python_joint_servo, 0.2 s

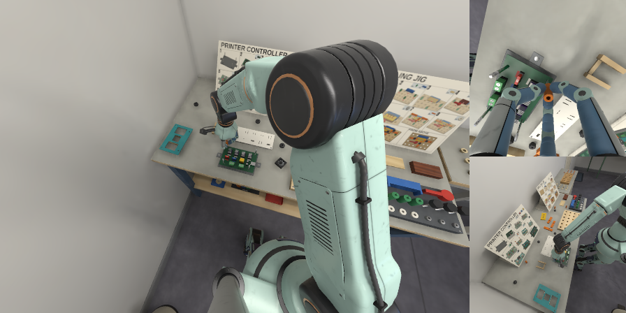R joints -42 37 94 -5 42 44, 386 369 62, 0 3 -100, 100 2 0, 10, tips 0 -12 146, 12 6 146, -11 7 146. Torso joints 288. Base. Camera 32 228 669, 44 13 -89, 28 -96 0
arm.servo_j([-0.732, 0.643, 1.647, -0.085, 0.741, 0.772])
arm.gripper.move(0.010)
arm.move_thumb(0.000, -0.012, 0.146)
arm.move_index(0.012, 0.006, 0.146)
arm.move_middle(-0.011, 0.007, 0.146)
torso.move(0.288)
base.move(0.000, 0.000, 0.000)

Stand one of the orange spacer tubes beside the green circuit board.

arm.servo_j([-0.727, 0.671, 1.653, -0.088, 0.705, 0.772])
arm.gripper.move(0.000)
arm.move_thumb(0.000, -0.004, 0.142)
arm.move_index(0.001, 0.000, 0.141)
arm.move_middle(-0.002, 0.003, 0.141)
